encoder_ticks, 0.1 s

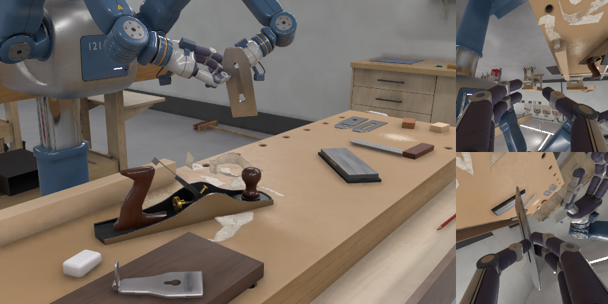R joints 145 -4 105 -82 63 -12, 613 -2 1191, 35 88 -32, -67 48 57, 0, tips 0 -10 143, 12 6 146, -12 6 147. L joints 139 7 91 40 -87 129, 486 96 1148, -42 -74 -53, 87 -50 0, 32, tips 0 25 145, 12 -24 146, -12 -24 146. Torso joints 790. Camera 1274 -805 1337, -60 74 -30, 77 63 1
3702,2007,3245,1118,2762,1915,0,0,-10,143,12,6,146,-12,6,147,3627,2127,3080,2508,1059,3519,32,0,25,145,12,-24,146,-12,-24,146,790

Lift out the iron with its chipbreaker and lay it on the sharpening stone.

3690,2003,3217,1010,2829,1946,0,0,15,128,12,-16,133,-12,-20,131,3607,2159,3094,2540,1042,3565,35,0,27,145,12,-26,147,-12,-26,147,790
